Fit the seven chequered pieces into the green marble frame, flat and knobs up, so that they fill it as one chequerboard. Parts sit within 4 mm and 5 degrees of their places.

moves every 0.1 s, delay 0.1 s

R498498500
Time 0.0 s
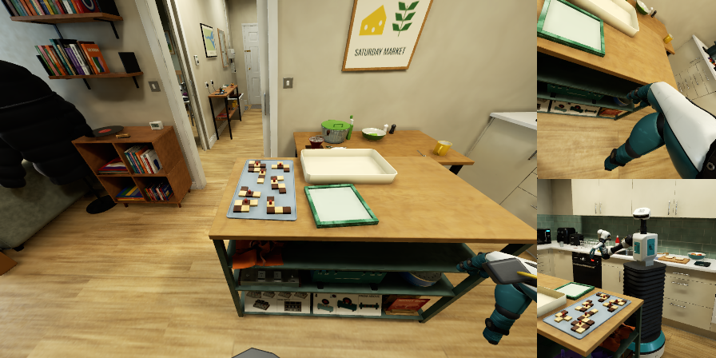C536 R591594282500600500545500589096t515488623i521606624m504606625r487607622l472604602e612600214 E527533

R498496500
R498490500e501491495
R498482500e499483494
R498475500e498475493
R498471499e498474496
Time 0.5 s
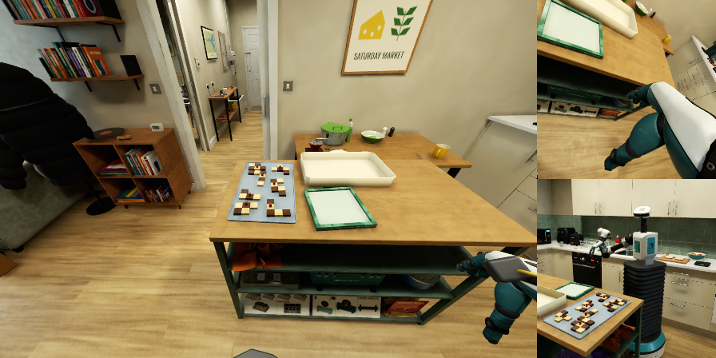C535 R592593283500600501545500589096t515488623i521606624m504606625r487607622l472604602e612601216 E527533

R498469500e499473498
R499471500e499474497
R499473501e499475496
R499474501e499475495
R498475501e499476495
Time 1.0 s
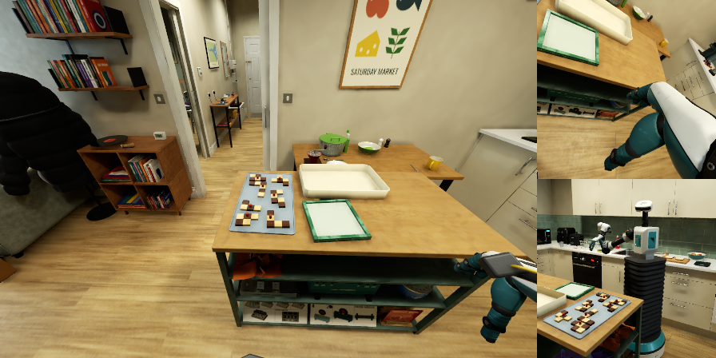C533 R594593286500600501545500589096t515488623i521606624m504606625r487607622l472604602e612602219 E527533

R498476500e499476495
R498476500e500476495
R498478501e500477494
R498483501e499479490
R499489501e501485491
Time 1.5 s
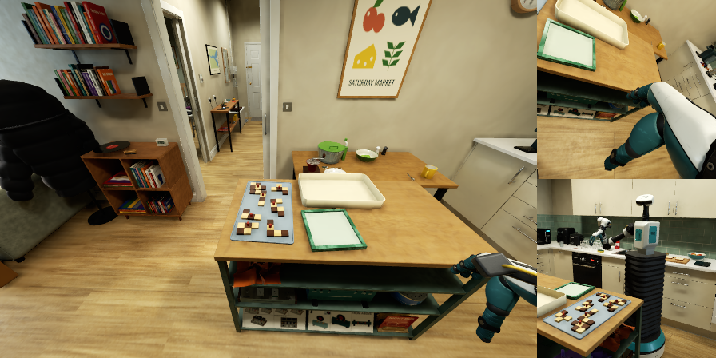C533 R594595288500600500545500589096t515488623i521606624m504606625r487607622l472604602e612603220 E527533

hold
hold
hold
hold
hold
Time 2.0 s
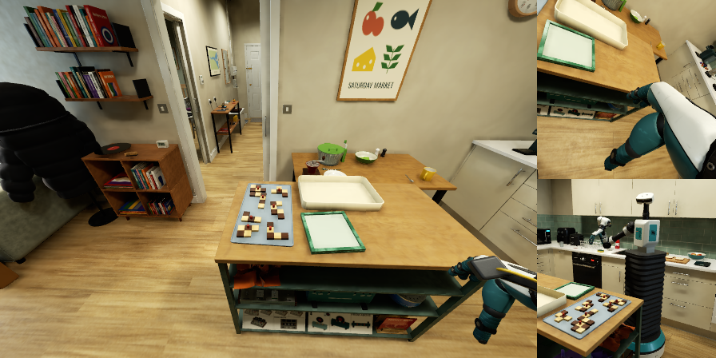C533 R594596288500600500545500589096t515488623i521606624m504606625r487607622l472604602e611604219 E527533

hold
R498498500r500499500
R498498500i501500500m501500500r500480501l501492504
Ri502500500m502500500r501448487l503463506
Ri502500500r502439457l507440486
Rr502461448l506449460
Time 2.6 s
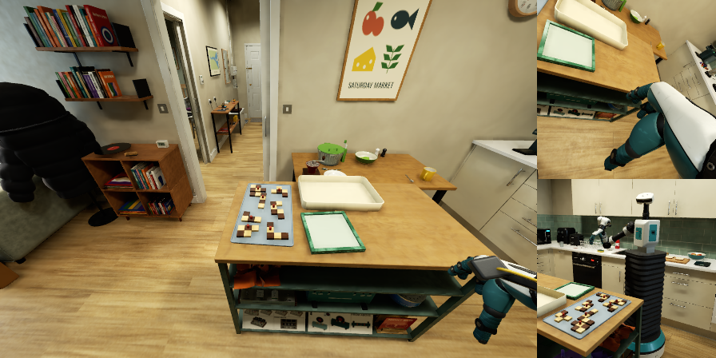C533 R594596288500600500545500589096t515488623i523605624m506606625r489552604l473561606e612604219 E527533

Rr502488463l506477456
Rr501499489l501497473
Rr500500498l500500490
Rr500500498l500501497
Rl500500498 B502501504
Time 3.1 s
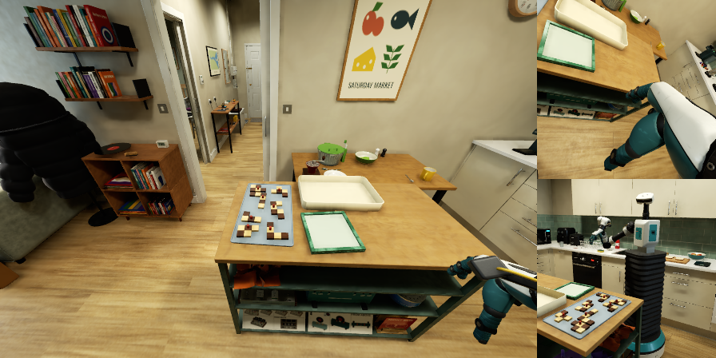C533 R594596288500600500545500589096t515488623i523606624m506606625r490540569l479539561e612604219 E527533

Rr500500498l500500499 B504503512
B507505521
B511507530
B514509538
B516512546
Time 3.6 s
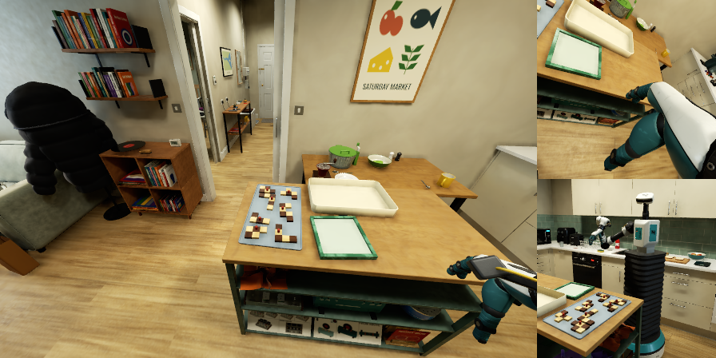C533 R594595288500600501545500589096t515488623i523606624m506606625r490540567l479539560e611604220 E527533

B518514554
B521515560
B523516566
B524518571
B526520576
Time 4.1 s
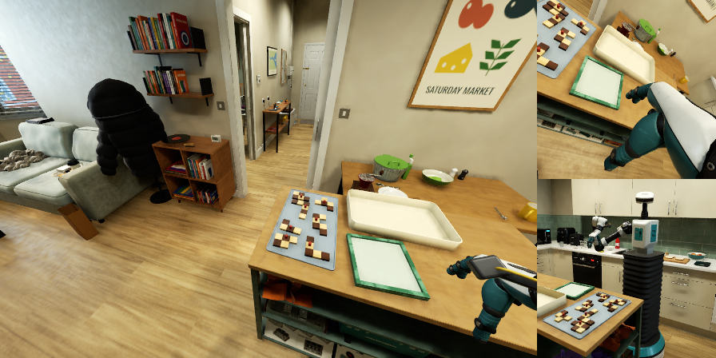C533 R594596288500600501545500589096t515488623i523606624m506606625r490540567l479539560e611604220 E527533

B527521578
B528521582
B528522584
B528522584
B528522583
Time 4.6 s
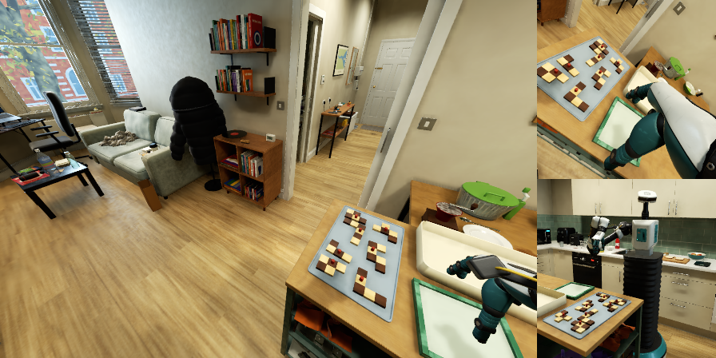C533 R594596288500600500545500589096t515488623i523606624m506606625r490540567l479539560e611604220 E527533

B528521581
B527520579
B526519576
B524519572
B522517566
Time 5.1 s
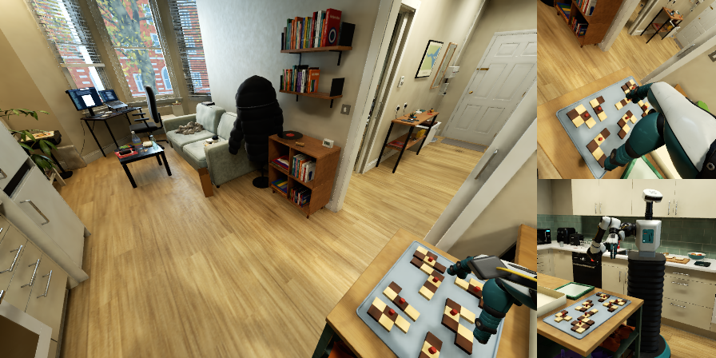C533 R594596288500600500545500589096t515488623i523606624m506606625r490540567l479539560e611604215 E527533

B520515560
B519514554
B516512546
B514509539
B511507530
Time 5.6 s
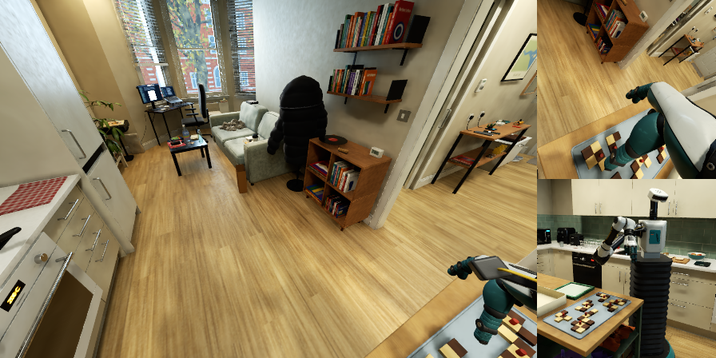C533 R594596287500600500545500589096t515488623i523606624m506606625r490540567l479539560e612603216 E527533

B508505522
B504503513
hold
hold
hold
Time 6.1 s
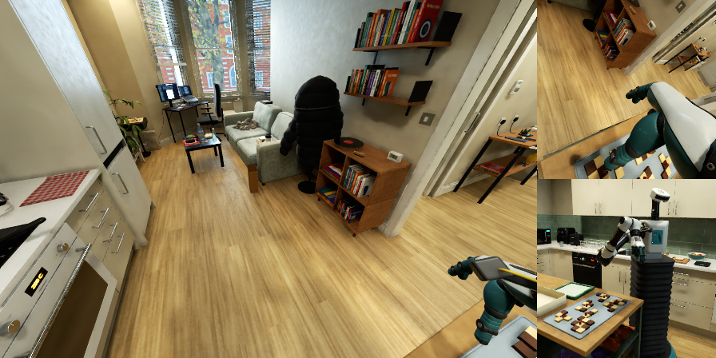C533 R594595287500600500545500589096t515488623i523606624m506606625r490540567l479539560e612603219 E527533

hold
hold
hold
E490502
E468506
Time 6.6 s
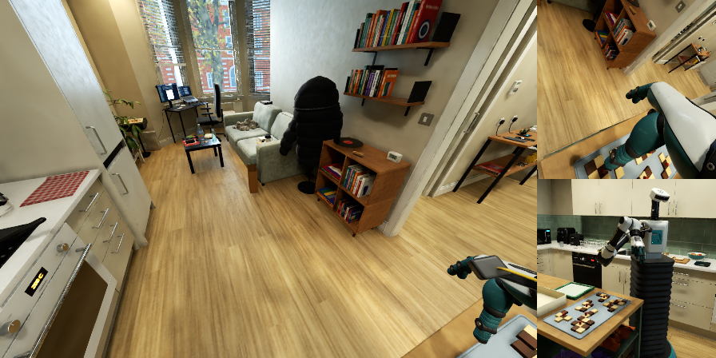C533 R594596288500600500544500590096t515488623i523606624m506606625r490540567l479539560e612603220 E527533

E436513
E403519
E376524
E358528
E350530
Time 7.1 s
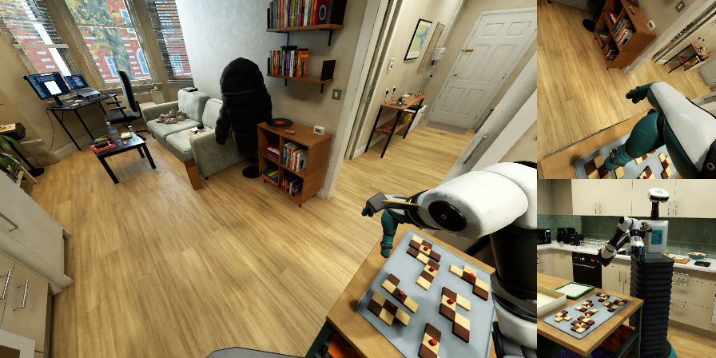C538 R559593322499600500503500600096t515488623i523606624m506606625r490540567l479539560e604601267 E502538

E352529
E367526
E392521
E426515
hold
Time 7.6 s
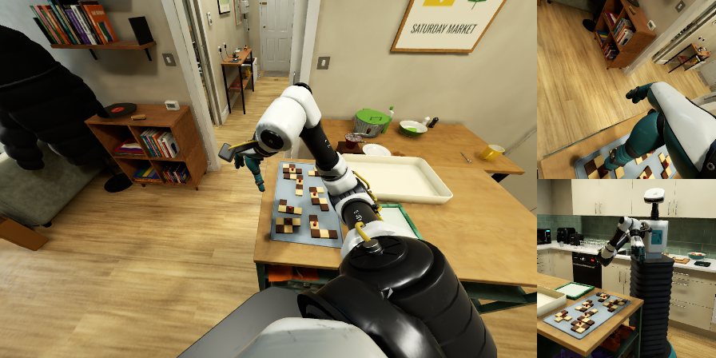C546 R477590337500600500434500575096t515488623i523606624m506606625r490540567l479539560e547598328 E459546

hold
hold
hold
hold
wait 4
R497499498498501502500
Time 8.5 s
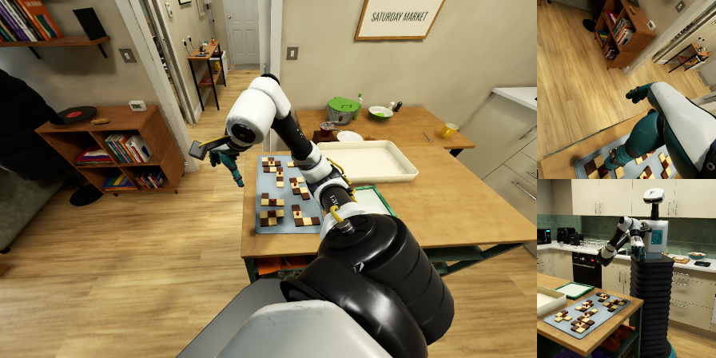C547 R471589336500600500430500571096t515488623i523606624m506606625r490540567l479539560e541597330 E456547

R495499497497502503500
R493499497495502504500
R492499496494503505500
R490499495492504507500
R488499494490505509500
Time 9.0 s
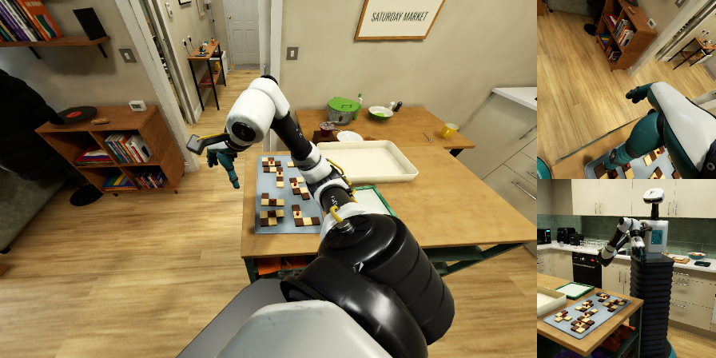C547 R467590334491599491433501574096t515488623i523606624m506606625r490540567l479539560e541598330 E456547

R487498494489505510500
R486497494487506510500
R485496494485507511500
R483495493482508512500
R483494493480510513500
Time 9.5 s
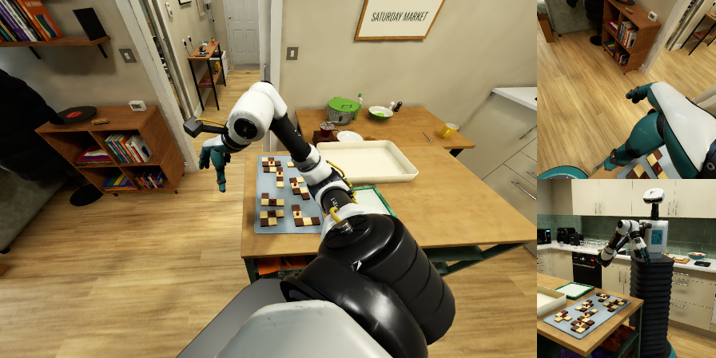C547 R460588331472591470441508580096t515488623i523606624m506606625r490540567l479539560e542600329 E456547

R482492494478511514500
R482490495475512514500
R482488497473513515500
R483487498470514515500
R484485501468515515500
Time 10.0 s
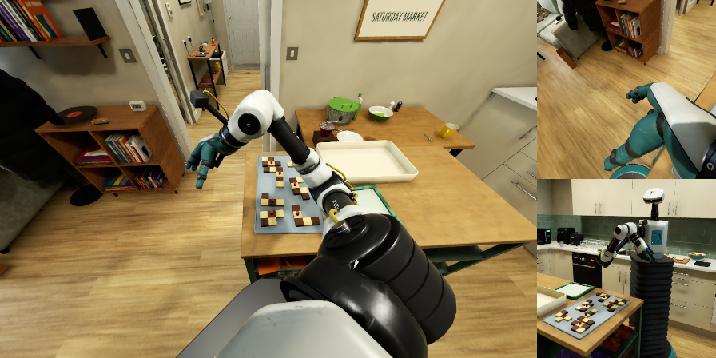C547 R450583329443561444454532583096t515488623i523606624m506606625r490540567l479539560e545602327 E456547

R485482505465515515500
R486481509463516514500
R487481513461517514500
R489481518458517514500
R492481524456518514500
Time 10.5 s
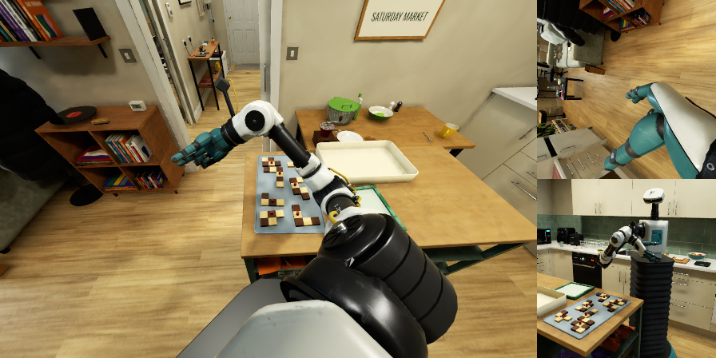C547 R443572334418505443462571560096t515488623i523606624m506606625r490540567l479539560e547604324 E456547

R495482530453518513500
R498484535451518513500
R502488541450518514500
R505492546449518515500
R510497551447518516500
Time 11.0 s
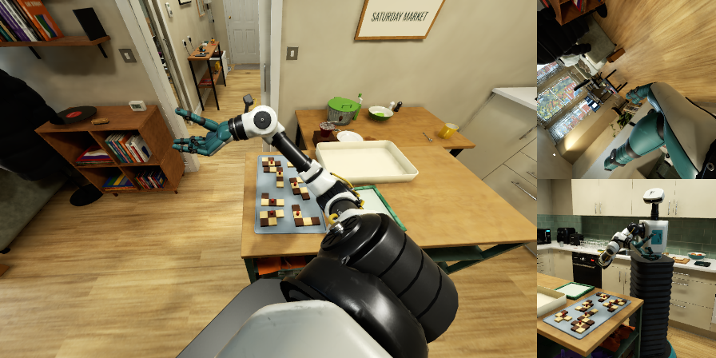C547 R442564355412453490453588502096t515488623i523606624m506606625r490540567l479539560e550606322 E456547

R514501554446517517500
R518507557447517517500
R522513559447517519500
R527519562446518521500
R533523565445519524500
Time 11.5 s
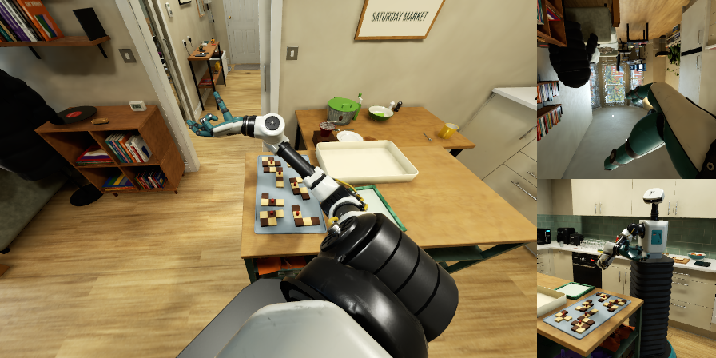C547 R453569388436454562424544453096t515488623i523606624m506606625r490540567l479539560e553608319 E456547

R541526569446522528500
R549526573449525532500
R554524575454528534500
R558520574460530535500
R558517569467531532500
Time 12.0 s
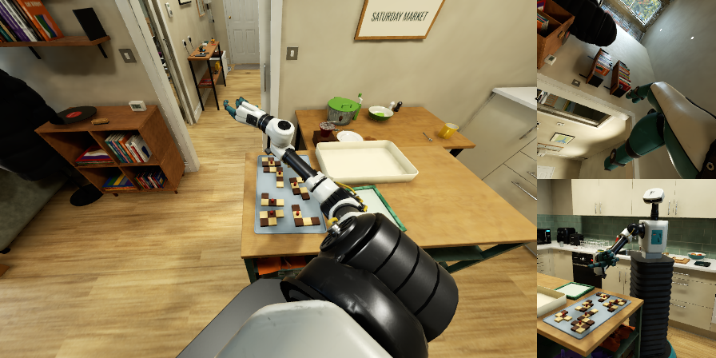C547 R480583426484505599408463487096t515488623i523606624m506606625r490540567l479539560e551609319 E456547

R556516561471530529500
R551517553474529526500
R545520543475528524500
R538524533474526522500
R531528523474523520500
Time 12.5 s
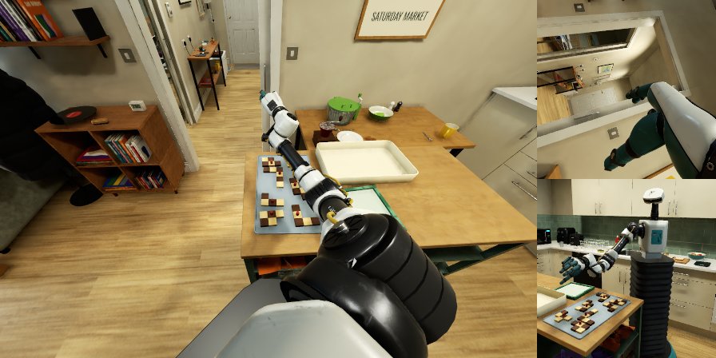C547 R506598452517552584442437551096t515488623i523606624m506606625r490540567l479539560e538604326 E456547

R522531514474520518500
R513532506475517517500
R505531499475515516500
R498529494476512515500
R493526489477510514500
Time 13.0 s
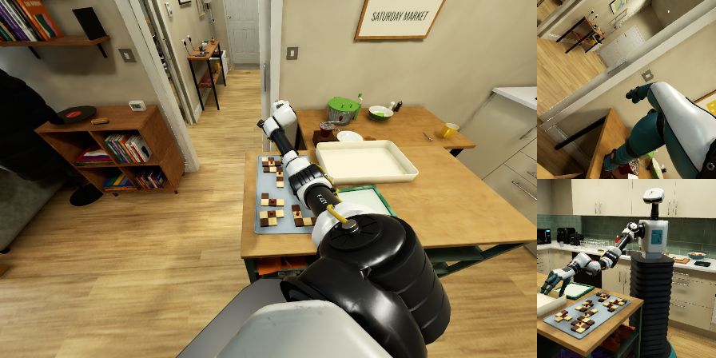C547 R513616454515587547478456587096t515488623i523606624m506606625r490540567l479539560e526596332 E456547

R488523486478507513500
R486519484480505510500
R484515483482504508500
R484512483484503506500
R486508485487501504500
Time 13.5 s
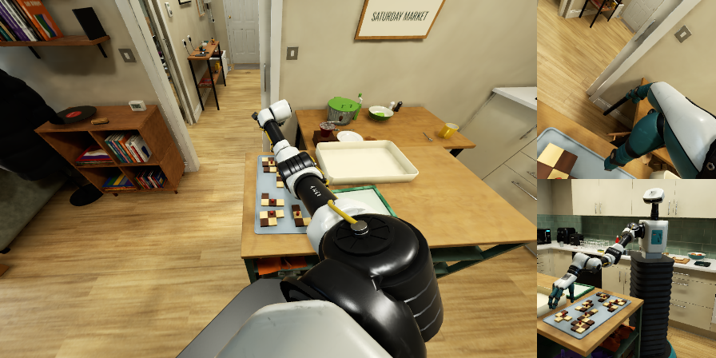C547 R505628446502599514492486599096t515488623i523606624m506606625r490540567l479539560e518588335 E456547

R489505487490500502500
R490504488492500501500
R492502490494500500500
R495500492496499500500
R497499494
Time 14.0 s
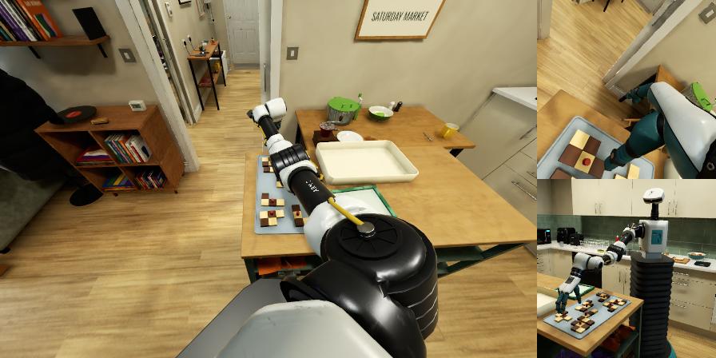C547 R501631441500600501492499600096t515488623i523606624m506606625r490540567l479539560e514584337 E456547

R498498495499500500500
hold
hold
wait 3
R501498496t500511501i500485501m500488500
R502498494
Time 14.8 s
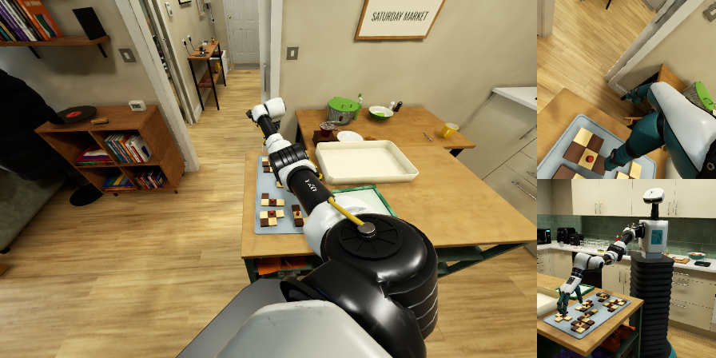C547 R500631441500600500492500600096t515488623i523605625m506606625r490540567l479539560e514584336 E456547

R503498490500499500500t500514501i500488500m500488500
R504499486500498500500t500512500i501489500m500488500
R505505479501497500500t500512500i500488500m500488500
R506514474500496501500t500511500i500488500m500488500
R505526473500496501500t500511500i500488500m500488500
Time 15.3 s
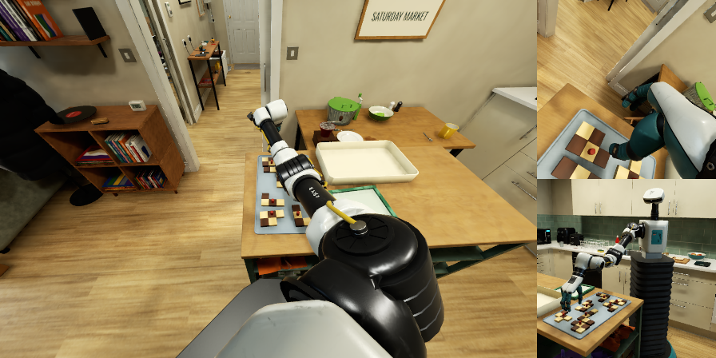C547 R502633435500600501489499599057t515510624i524580626m506584625r490540567l479539560e524597331 E456547

R505532478500497500500t500510500i500489500m500488500
R503534485t500509500i500494500m500489500
R501529491t500508500i500496500m500495500
R500521495t500503500m501497500
R500513497
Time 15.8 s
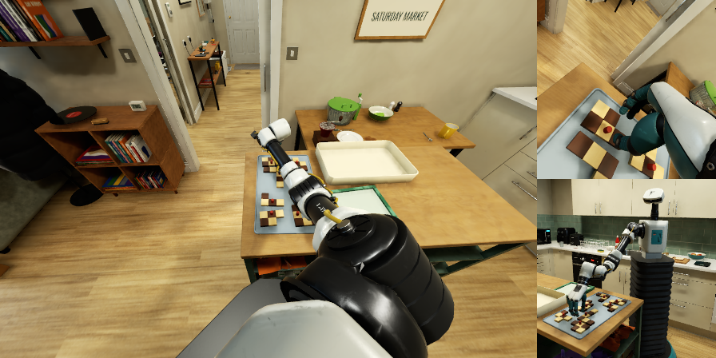C547 R503647427500600500486500599031t515523625i524568626m506568626r490540567l479539560e529605326 E456547

R501505498t500505499i500497499m500496499r500501498l500500499
Rt500502500i500501500m500499500r500501499l501500500
Ri500501500m500501500l501500500
Rl500500501
Rm500501500
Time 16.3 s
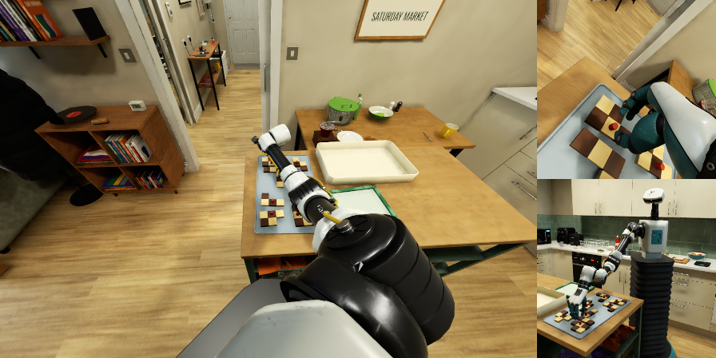C547 R504651427500600500486500599027t515526625i524567625m507568625r490541566l479539560e529606325 E456547

hold
hold
R499497498
R499496497
hold
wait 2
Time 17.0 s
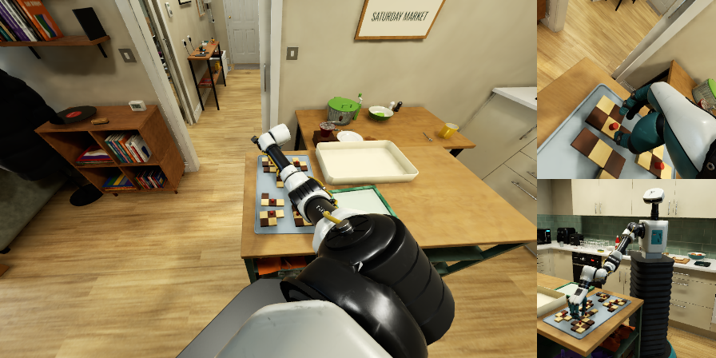C547 R503651427500600500486500599027t515526625i524567625m507568625r490541566l479539560e529606325 E456547

R500504500500499501500t500502500
R500511500t500506498i500498499m500497499r500500499l500500499
R500517499t500503500i500497500m500497500r500499500
R500518499t500503500i500499500m500498500
R500513499i500498501m500496501r500500501
R500506498t500503500i500496500m500495500
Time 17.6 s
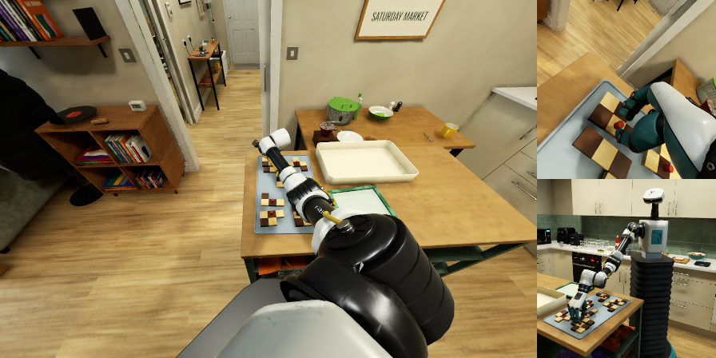C547 R503658427499600500485500599020t515530624i524565625m506565625r490540566l478539559e526606325 E456547

R500500498t500504500i500495500m500495500
Ri500494500m500494500
Rt500504500i500495500m500495500
Rt500504500i500494500m500494500
Rt500499500i500494500m500499500
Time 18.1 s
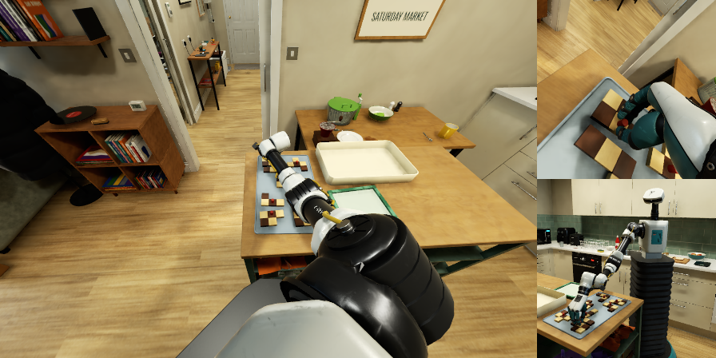C547 R503659427499600500485500599008t515535624i524558626m507557626r490540566l478539559e526606325 E456547

Rt500502499i500499499m500498499
Rt500507498i499498499m499497498r500500499
Rt501511497i499498498m499496498r500500497l501500497
Rt501509497
Ri499496498r500500497
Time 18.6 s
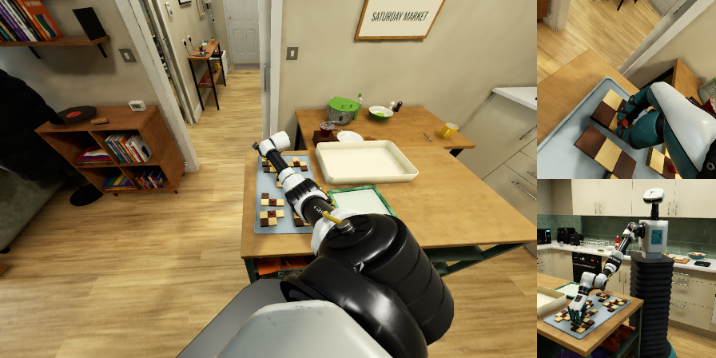C547 R503660427499600500485500599005t515536624i524557625m506555625r490540564l479539557e526606325 E456547

R500494498t500507498m500496498r500500497l501501498
R500490498r500500497l501501498
R500481498
R500474498i499495499r500500497l500500498
R500467499
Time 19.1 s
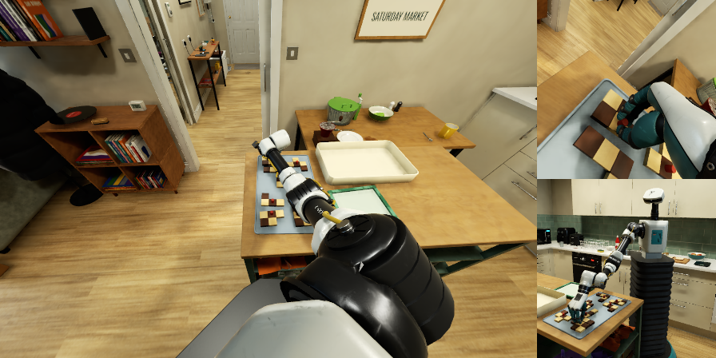C547 R503655427499600500485500599005t515536624i524557625m506555625r491540560l479540554e528606325 E456547

R500465498
R500467499r499501498l500501499
R500475498
R500486498
Rr500502499l500501499
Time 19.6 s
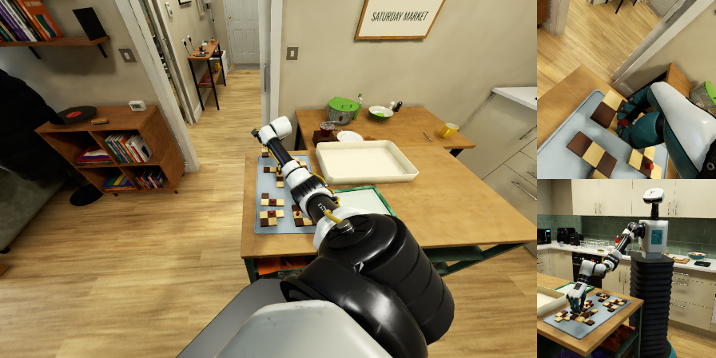C547 R503642427499600500485500599005t515536624i524556626m506555625r490541558l479541552e531604326 E456547

hold
hold
B498501496
B493504484
B486509468
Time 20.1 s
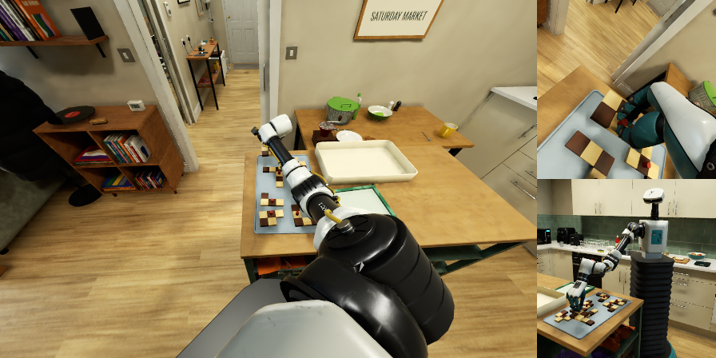C547 R504642427499600500485500599005t515536624i524556626m506555625r490542557l478542551e531604325 E456547

R502495495 B480514453
B475518441
B473519434
B473519432
B474519436
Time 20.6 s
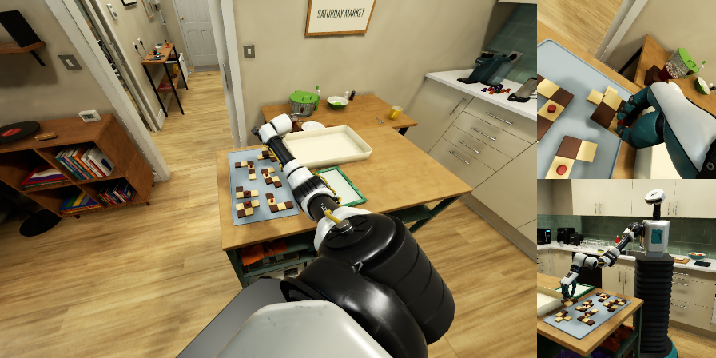C547 R503641427499600500485500599005t515536624i524556626m506555625r490542557l478542551e530605327 E456547

B477516445
B483512459
B490507475
hold
hold
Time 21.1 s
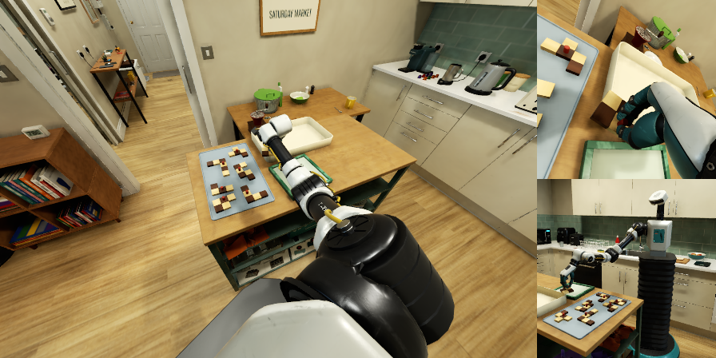C547 R503641428499600500485499599005t515536624i524556626m506555625r490542557l478542551e530604328 E456547

Ri499494498m500497499
R499498499500500499500
hold
hold
R501497497
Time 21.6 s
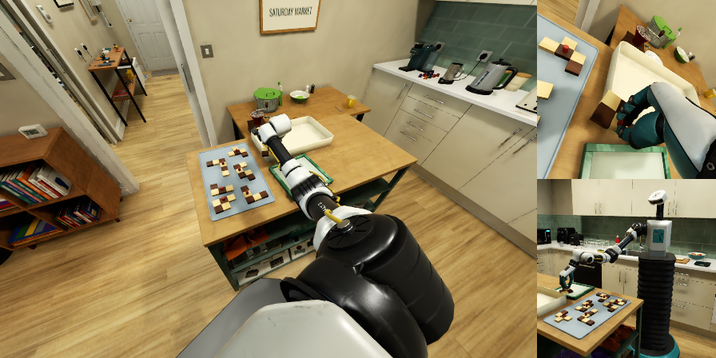C547 R503641427500600500485500599005t515536624i524556626m506555625r490542557l478542551e530604326 E456547

hold
hold
hold
hold
R501496495500504500500
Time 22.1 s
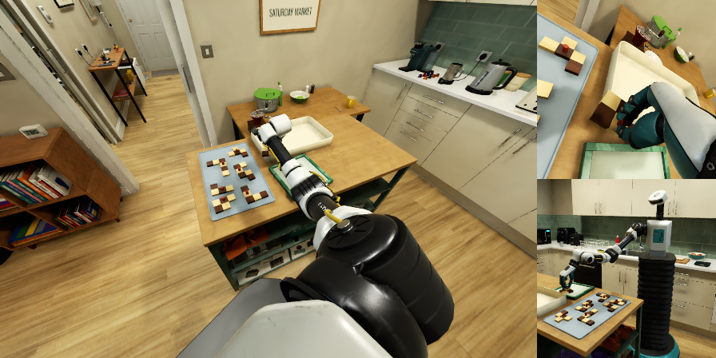C547 R503641427500600500485500599005t515536624i524556626m506555625r490542557l478542551e530604326 E456547

R503495492500508500500
R505496489501514500500
R507497486501519500500
R509497482500525501500
R511497479500529501500
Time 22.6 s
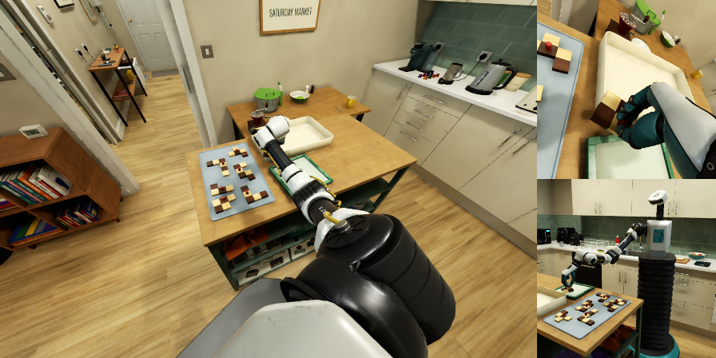C547 R506640422499600501511499599005t515536624i524556626m506555625r490542557l478542551e532608323 E456547

R511497478501531500500t501509497i498494497m500496498r500501499
R511498478501531500500t501510497i498493497
R511500478501531500500t501511497m500495498
R511503478500531500500
R510506479500530500500
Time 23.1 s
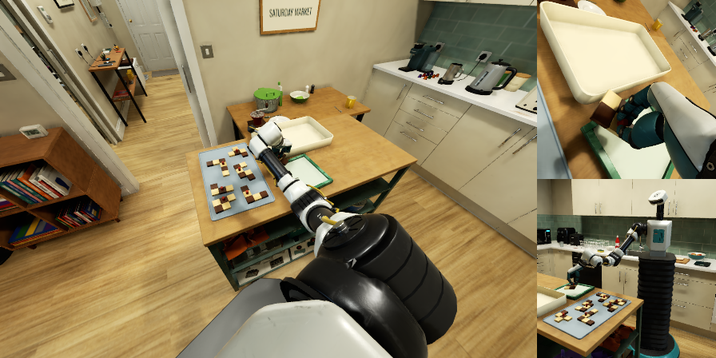C547 R512641412499600503560498580004t515536624i524556625m506555625r490543556l478542551e530613319 E456547

R509509481500527500500
R507516485500521500500
R505521489500515499500t501509497m500496498
R503520493500508499500t501507498i498495498m500497499
R501515496
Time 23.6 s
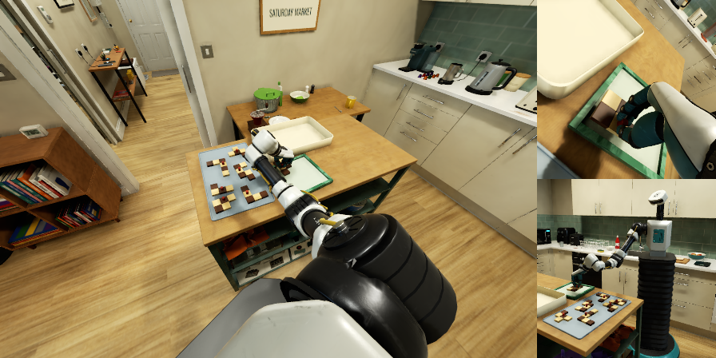C547 R515649406500600504583498556004t515536624i524556625m506555626r490543556l478542551e526615317 E456547

R501507498
R500501499
hold
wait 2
R499500501499500499500
R498502502498500497500
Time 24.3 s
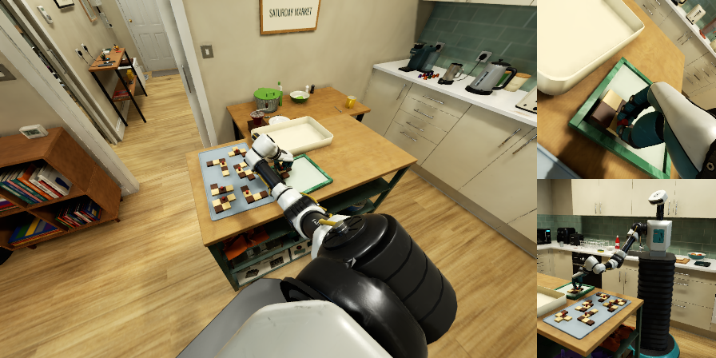C547 R516652406501600503583498556005t515536624i523556625m506555626r490543556l478542551e525615316 E456547

R498503501498500498500
R499504499499500499500
R499505499
R500505499
hold
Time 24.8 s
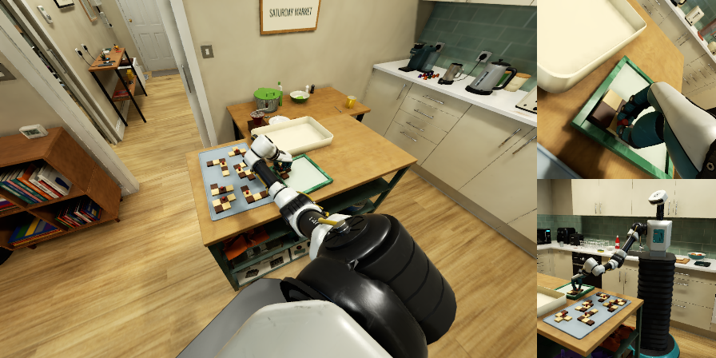C547 R515655407503600501583497556005t515536624i523556625m506555626r490543556l478542551e522615317 E456547

R500499498
hold
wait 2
R499500499
R497502499
R496502500
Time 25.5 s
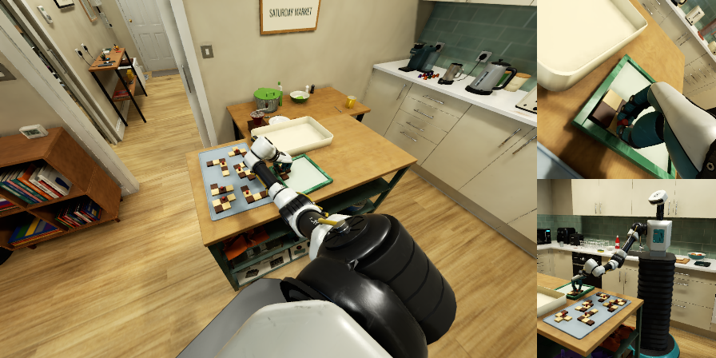C547 R515656407503600501583497556005t515536624i523556625m506555626r490543556l478542551e522615317 E456547

R496500500t500506499i500496499m500497499
R497498499t500502500i500499500m500499500
Rt500499500i500501500m500501500
R499497499t500497500i500503500m500503500
Rt500495499i500505499m500505499
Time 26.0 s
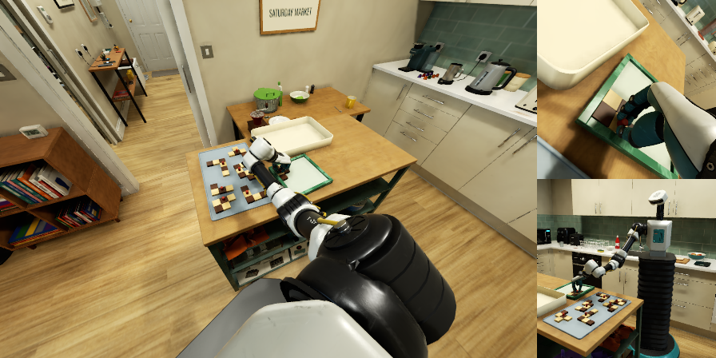C547 R513657407503600501583497556007t515535625i524558626m506556626r490543556l478542551e520614317 E456547

R499496499t500491500i500511500m500513499r500498503l501498502
R499494499t500493500i500508500m500513499l500499503
R500487498i500504500m500506500r500498507l500498506
R501482498m500499500
R501480498r500500503l500500503
